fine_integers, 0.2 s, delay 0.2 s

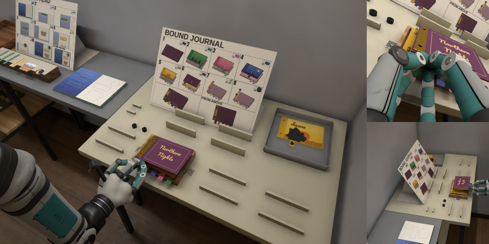R 500 325 66, 89 42 -16, 31 -83 -47, 3, tips 0 -10 144, 5 -1 145, 7 8 145, -5 7 144, -10 -3 145. Base. Camera 346 -121 703, 41 56 -72, 78 -62 -3
49965,32520,6649,-20281,494,-15415,281,0,-975,14396,510,-114,14483,653,786,14495,-481,670,14426,-1017,-257,14546,0,0,0

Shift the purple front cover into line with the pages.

50307,34219,5924,-20057,725,-15136,3031,0,1552,12463,-2893,980,10901,-1650,-2103,11098,1621,-2207,11162,2693,816,10977,0,2,-4
